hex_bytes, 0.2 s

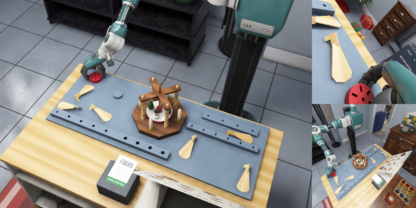R -278 1121 1078, -2 100 1, -100 -2 -10, 56, tips 15 9 125, 24 78 126, 6 81 125, -10 40 66, -22 39 59. Base. Camera 1948, 1 78 63, 100 -1 0

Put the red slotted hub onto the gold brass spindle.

8008008008008008009A280B8B97E67FF7B17F48007B07F08008007D880A8007D9800800800
